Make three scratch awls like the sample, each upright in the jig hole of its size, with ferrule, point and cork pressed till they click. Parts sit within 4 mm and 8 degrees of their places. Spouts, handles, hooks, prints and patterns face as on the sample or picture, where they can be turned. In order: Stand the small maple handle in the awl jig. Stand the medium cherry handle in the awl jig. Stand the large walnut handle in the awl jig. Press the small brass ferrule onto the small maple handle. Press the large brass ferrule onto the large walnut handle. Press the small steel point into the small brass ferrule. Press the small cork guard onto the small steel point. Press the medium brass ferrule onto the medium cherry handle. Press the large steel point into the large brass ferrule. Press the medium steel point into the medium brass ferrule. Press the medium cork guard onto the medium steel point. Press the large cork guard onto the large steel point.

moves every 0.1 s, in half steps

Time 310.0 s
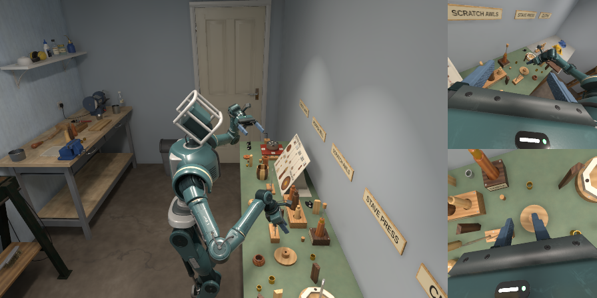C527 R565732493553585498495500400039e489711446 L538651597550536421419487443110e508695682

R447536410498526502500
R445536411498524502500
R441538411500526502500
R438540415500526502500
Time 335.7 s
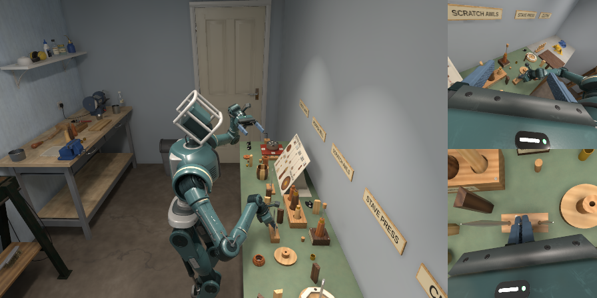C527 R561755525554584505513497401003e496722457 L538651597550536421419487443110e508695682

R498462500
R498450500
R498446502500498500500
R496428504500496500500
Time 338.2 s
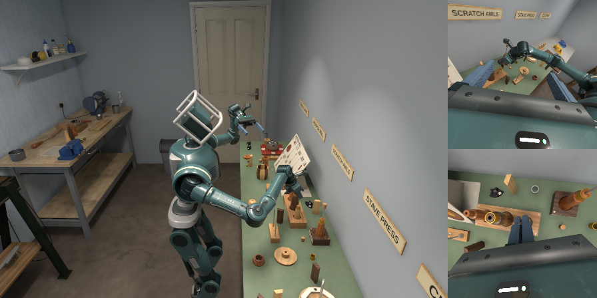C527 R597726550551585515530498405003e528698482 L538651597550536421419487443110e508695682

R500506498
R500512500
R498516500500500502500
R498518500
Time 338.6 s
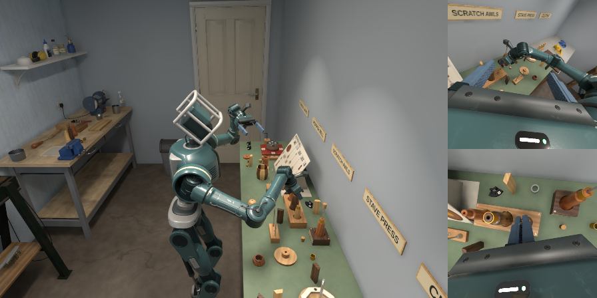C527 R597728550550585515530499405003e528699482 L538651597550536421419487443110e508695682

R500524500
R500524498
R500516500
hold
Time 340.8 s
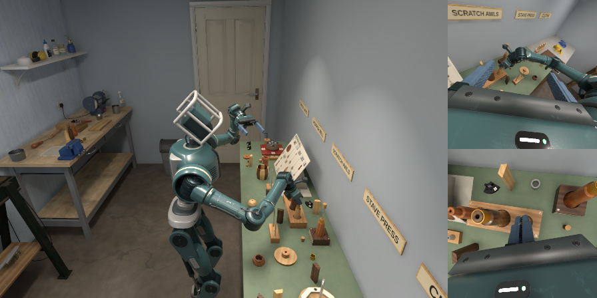C527 R597735549550585515530499405003e526703482 L539651597550536421419487443110e509695682

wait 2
R500498500
R500500500
R500506500
R500512500
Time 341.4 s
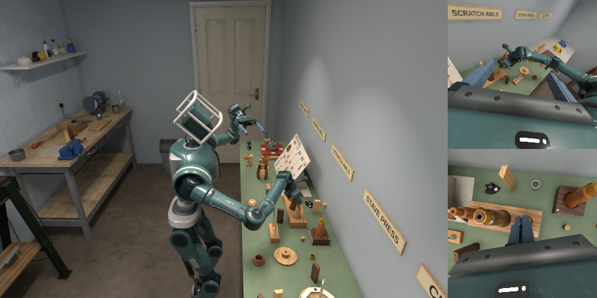C527 R597734549550585515530499405003e526703482 L538651597550536421419487443110e509695682

R500510500
R500504500500500498516
hold
hold
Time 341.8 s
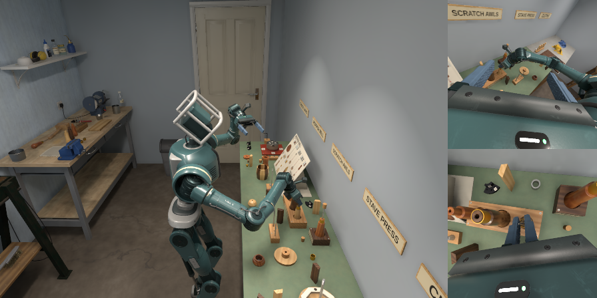C527 R597736550550585515530499405015e526703482 L538651597550536421419487443110e508695682

hold
hold
hold
R488482495 L500510522502496502460
R479464492 L500522550504490504460
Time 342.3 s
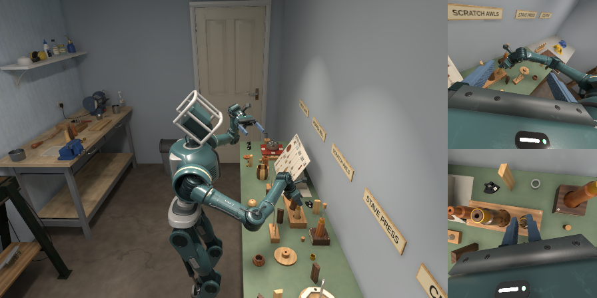C527 R597736549550585515530499405019e526703481 L539651598550536421419487443110e507695683

R473452492 L498534574506486506460
R471450492500502502523 L499544588505482508460e436544519
R469454484500504500500 L503550594507482511460e447556506
R470464474500506498500 L502556596507480511460e454562494
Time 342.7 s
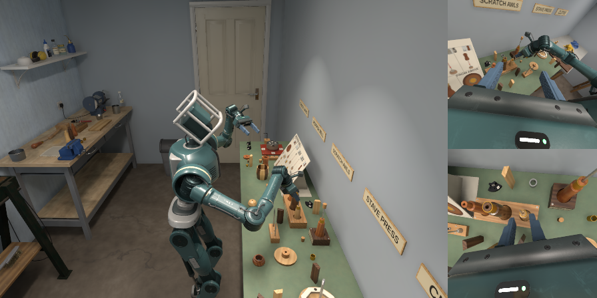C527 R591726547550585514529499404029e525699477 L538659615556541428427485434077e494705687

R475492456500508498500 L501558594507480511460e461562487
R481518438500510498500 L501560594509480511500e451554490
R492544425500512498500 L501562590509480511500e430540501
R500558418500514498500 L501564592507480511500e413532505
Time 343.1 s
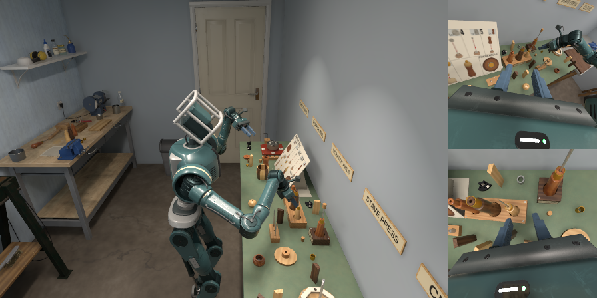C527 R586727534553584511522499402042e519701467 L538674638563550441440484422036e482717685

R504564418500514498500 L501566592507480511500e409524505
R511564417500514496500 L501566590509480509500e418522498
R515562415500514496500 L501568588509480509500e426518494
R517558413500514496500 L501568588507480511500e441522487
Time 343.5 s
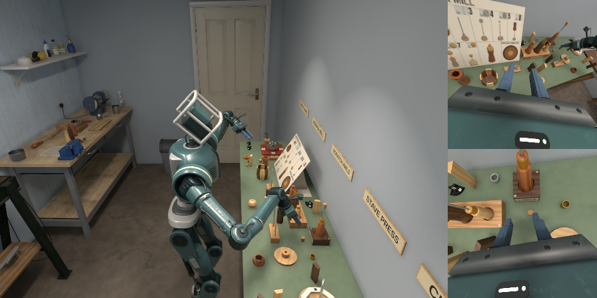C527 R588741516556583505511499401042e509706456 L538688657567557453453485413032e464722685

R519554411500512496500 L499570586507480511500e445516486
R521550409500512496500 L499570584507480511500e445510488
R523542410500514496500 L499572584507480511500e455512486
R525534414500514496500 L499572584507480509500
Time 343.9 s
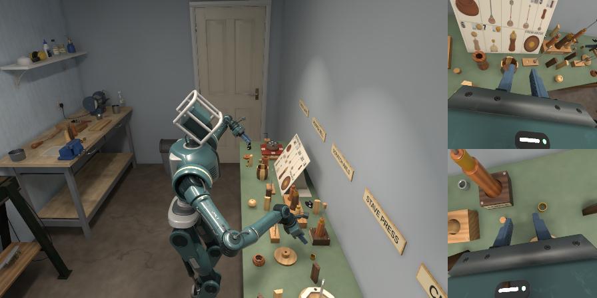C527 R592751496559581500502499400042e501707450 L538703676568565466467486407032e454725682

R523530432500510498500 L500574582507480509500
R520526453500508498500 L500574582509480511500
R512516477 L500576580507480511500
L498578578507480509500
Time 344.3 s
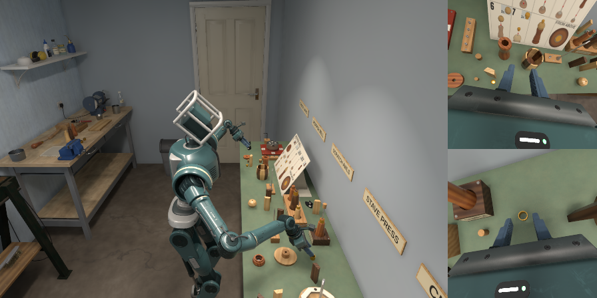C527 R596757485560580497496500400042e499708449 L538720694567571479482489402032e449728678

L498580578507480509500
L500578576507480511500
L500580574507480511500
L500580572507480509500
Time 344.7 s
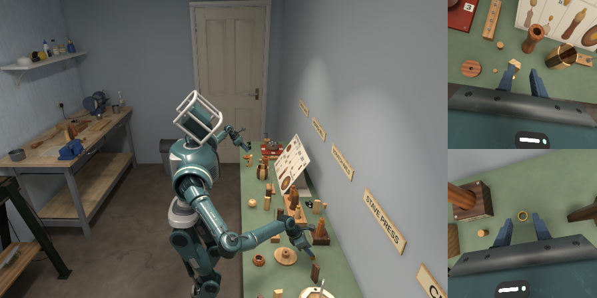C527 R596757485560580497496499400042e499708449 L537738711564577493497493400032e447729677

L499582570507480509500
L501578564507480509500
L502566548506484506500
L503548532506490504500
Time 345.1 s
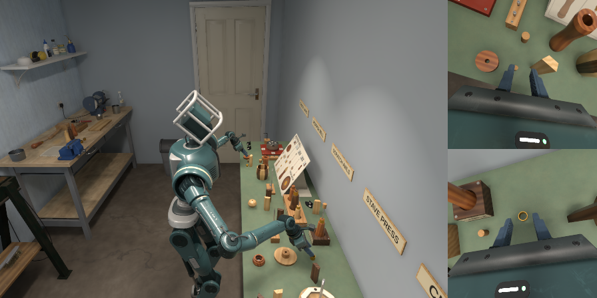C527 R596757485560580497496499400042e499708449 L537755724559581505510498401032e448730676

L503524514504494502500
L502508504
hold
hold
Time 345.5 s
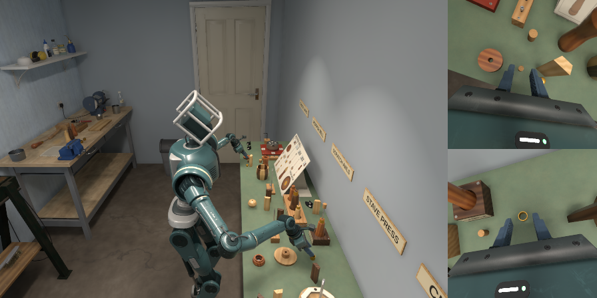C527 R596757485560580497496499400042e499708449 L537758726558581508513500401032e448730676

L504514500e508508495
L508530503
L510540503
L512540503
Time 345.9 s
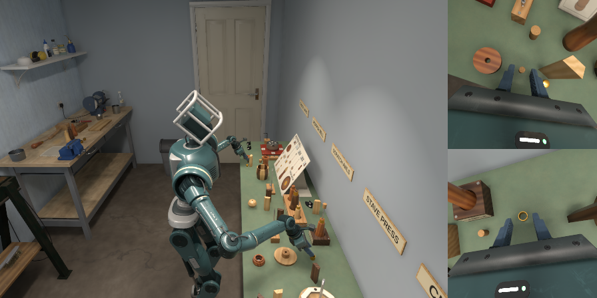C527 R596757485560580497496499400042e499708449 L539765726558581508513500401032e450732675

L512534501
L510526501
L506514500
hold
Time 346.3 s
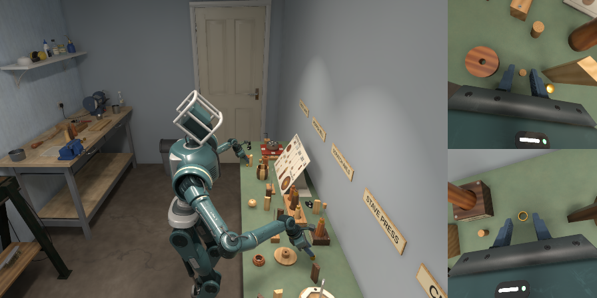C527 R596757485560580497496499400042e499708449 L541769727558581508513500401032e452733674

hold
L500500500498500500468
L500500500
hold
hold
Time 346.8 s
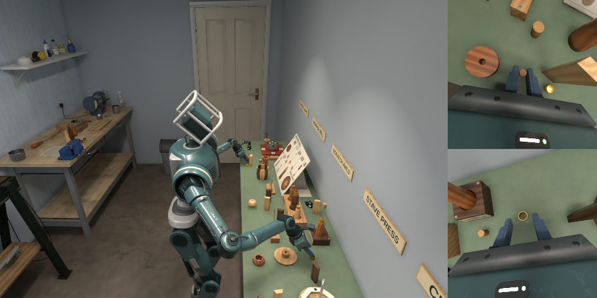C527 R596757485560580497496499400042e499708449 L541769727558581507513499401016e452732674

hold
hold
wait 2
Le507508492
Le515516483
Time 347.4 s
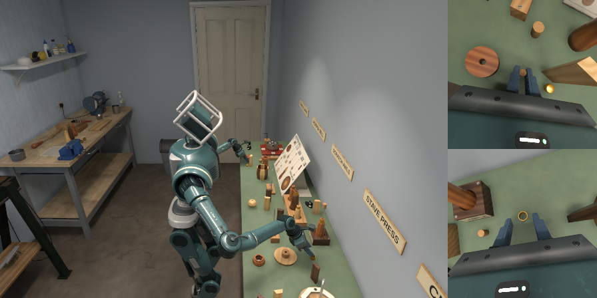C527 R596757485560580497496499400042e499708449 L541769727558581507513499401012e453733674

Le522520480
L500492500e519516485
L500470500500500502500e512502499
L500444498500502504500e505486516
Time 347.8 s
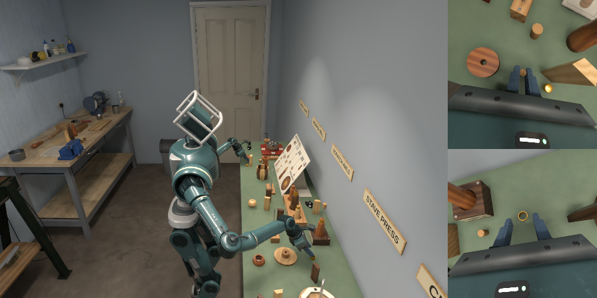C527 R596757485560580497496499400042e499708449 L541766726558581507513499401012e456736671

L500418494499506508500e505472533
L501406486499510512500e511462541
L504400474499510514500e515458541
L509404465497510512500e519460538
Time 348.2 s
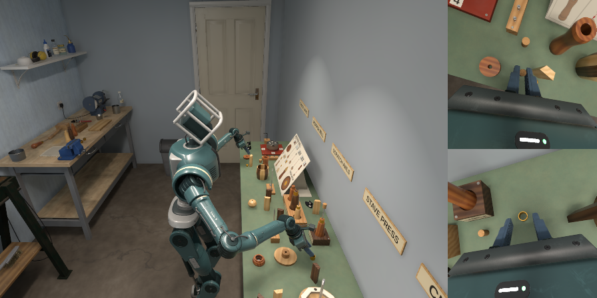C527 R596756485560580497496499400042e499707449 L541750724552585504508500400012e458729679

L512408455497510510500
L514414443497510510500
L519420433497510510500e513450535
L522428423495512508500e501432542
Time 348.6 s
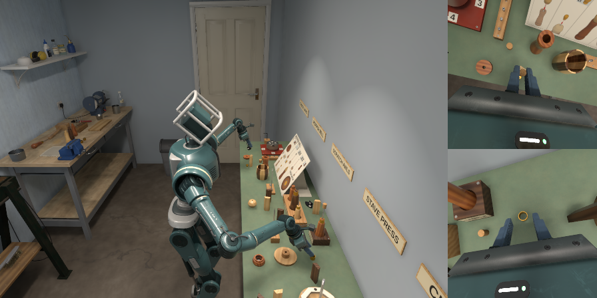C527 R596757485560580497496499400042e499707449 L544730714546589499501499400012e462719687

L525440416495512508500e505436537
L527450410496510506500e520452526
L527456406496510506500e527456520
L530462404496510506500
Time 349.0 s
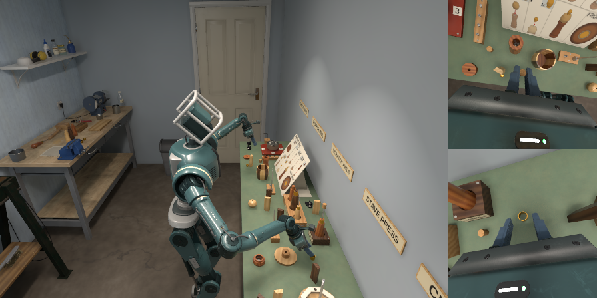C527 R596757485560580497496499400042e499707449 L550717695540591494494496400012e466707693

L532468402496510504500
L530476404496510502500
L524484420496508500500e525446512
L521488433496508500500e519450510
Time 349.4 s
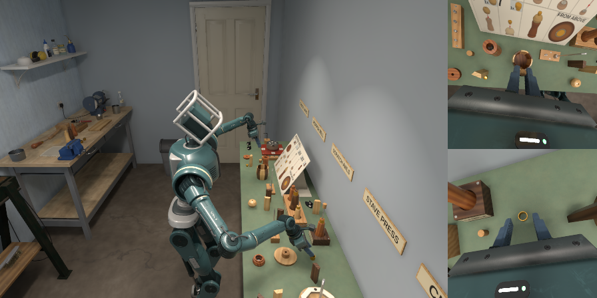C527 R596757485560580497496499400042e499708449 L556710673536593490487494401012e472693697

L521490439496506500500e522458506
L519490441496506500500e532478499
L519492441496506500500
L521494441498506500500
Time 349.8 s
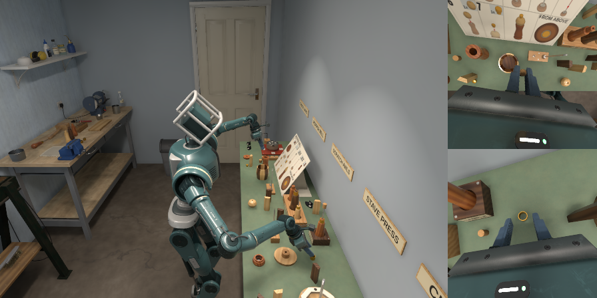C527 R596757485560580497496499400042e499708449 L560708660535592486482492402012e479689697

L523494434498506500500
L527494414498508498500
L532496400498510498500e584532456
L534496396498510498500e582516454
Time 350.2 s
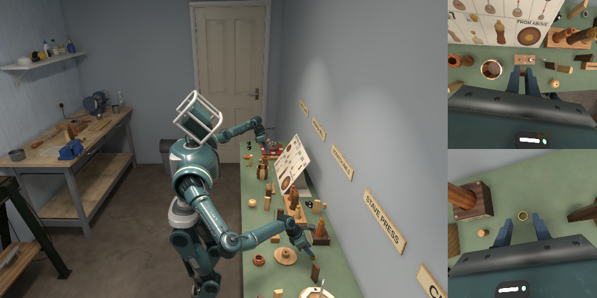C527 R596756485560580497496499400042e499707449 L566707642535592483476491403012e495698689

L532498398496510498500e576510452
L532500396496510496500e568500455
L532504398496510496500e562498453
L532504398496508494500
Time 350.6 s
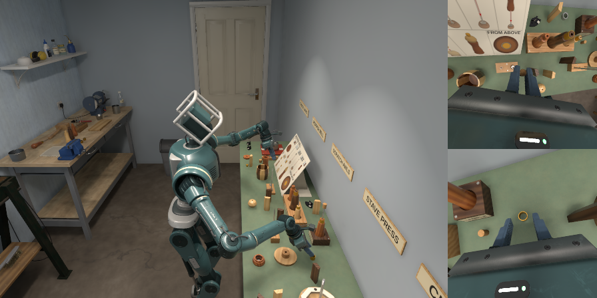C527 R596757485560580497496499400042e499708449 L572707622536591479470490405012e511698678

L532506398498508494500
L534506398498510494500
L534508398499510492500
L532510398499510492500
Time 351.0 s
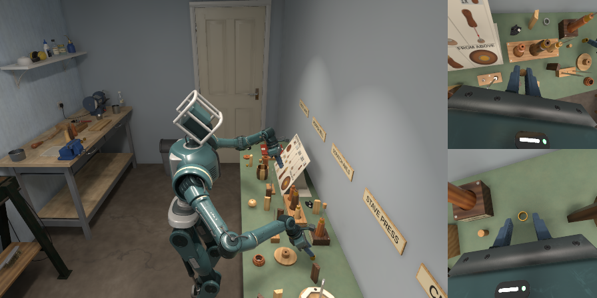C527 R596757485560580497496499400042e499707449 L579709600538589476463491408012e524700664

L532510398499510490500
L534510398497510490500
L534512400499510490500
L534516400499510488500
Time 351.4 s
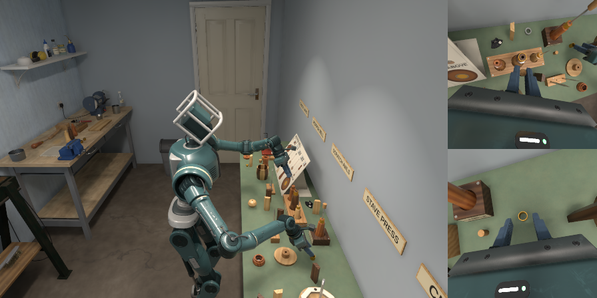C527 R596757485560580497496499400042e499707449 L588712575542586472455493411012e532700648

L532516400499510488500
L532520404499510488500
L529522416501508488500
L523522438501506490500
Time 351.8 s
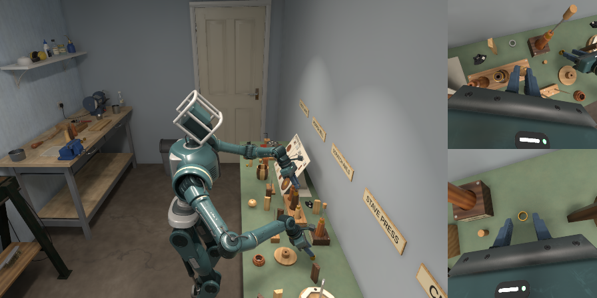C527 R596757485560580497496499400042e499707449 L594716554547583469448498415012e536700632

L513518463498504494500
L505510486
L502502498
hold
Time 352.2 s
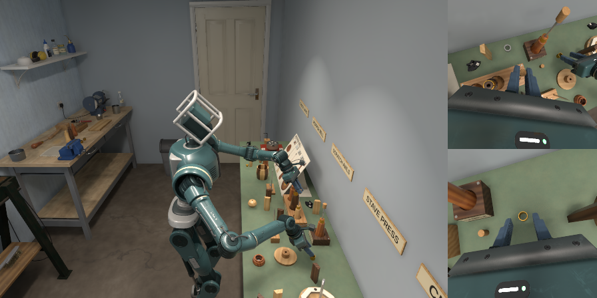C527 R596757485560580497496499400042e499707449 L596718550549581468446499416012e536701629

hold
L500512502502500498500
L498524504504500498500
L498528502
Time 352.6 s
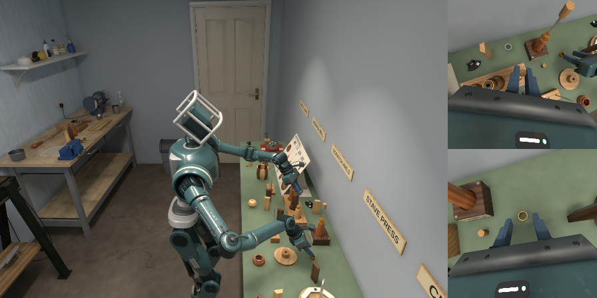C527 R596757485560580497496499400042e499707449 L596722550550581469446501416012e536702629

L500522500
L500520502
L500518502
L500512500
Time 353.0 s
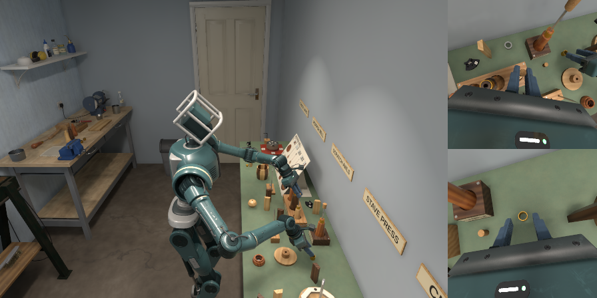C527 R596757485560580497496499400042e499707449 L596726550550581469446501416012e535704630

hold
hold
hold
L500512500
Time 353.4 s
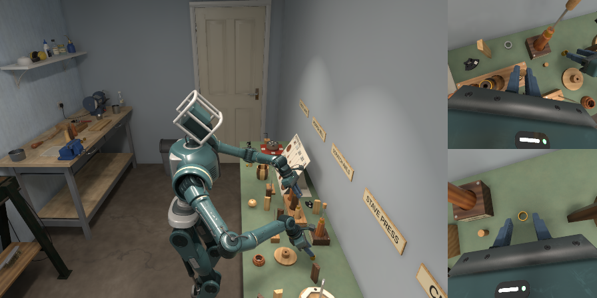C527 R596757485560580497496499400042e499707449 L596726550550581469446501416012e535704630

L500522500502500502500
L498528502504500504500e494514494
L498534502504500506500
L498538502
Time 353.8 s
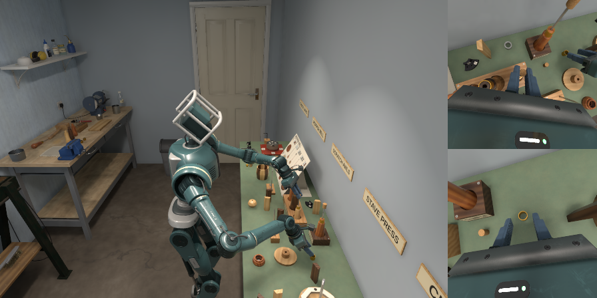C527 R596756485560580497496499400042e499707449 L596727550550581469446501416012e534705629

L500542502505500508500
hold
L498540502
L500528502504500506500
L500514502502500504500
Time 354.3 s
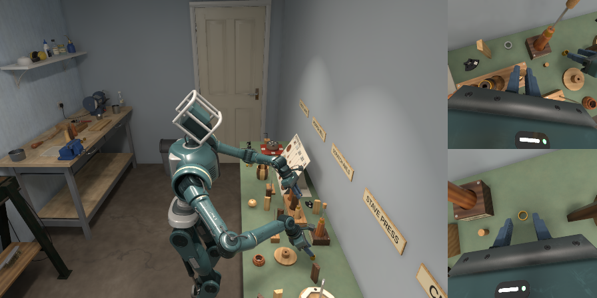C527 R596756486560580497496499400042e499707449 L596727550550581469446502416012e534705629

L500500500500500502500
L500488500
L500486500
hold
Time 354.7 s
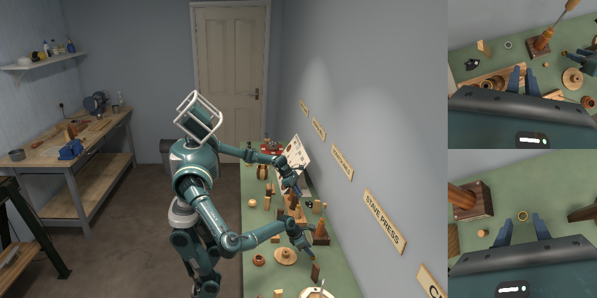C527 R596757485560580497496499400042e499707449 L596725550550581469446501416012e535704629

hold
hold
hold
hold
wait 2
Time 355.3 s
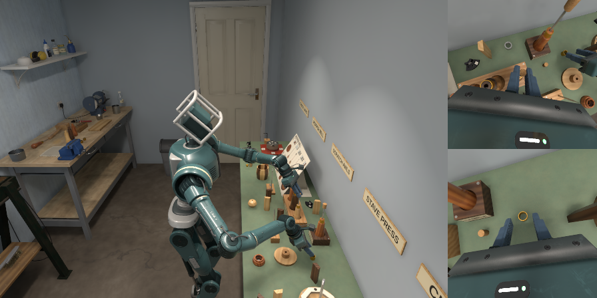C527 R596757485560580497496499400042e499707449 L596725550550581469446501416012e535704629

hold
hold
hold
hold
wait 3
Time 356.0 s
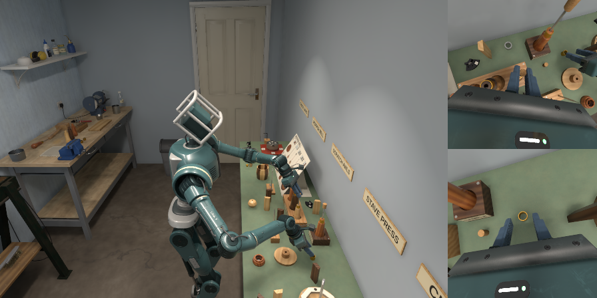C527 R596757485560580497496499400042e499707449 L596725550550581469446501416012e535704629

hold
hold
hold
hold
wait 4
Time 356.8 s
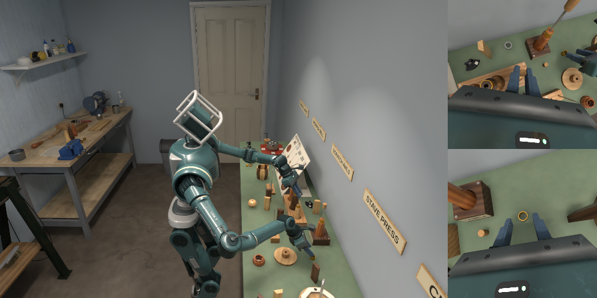C527 R596757485560580497496499400042e499707449 L596725550550581469446501416012e535704629

L500506500
L500510500
L500510500
L500504500500498500520
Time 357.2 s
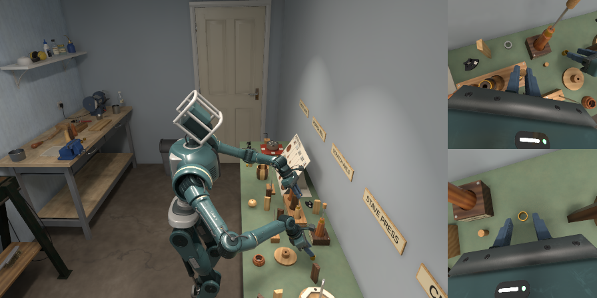C527 R596757485560580497496499400042e499707449 L596727550550581469446501416012e534705630

hold
L500500500
hold
hold
hold
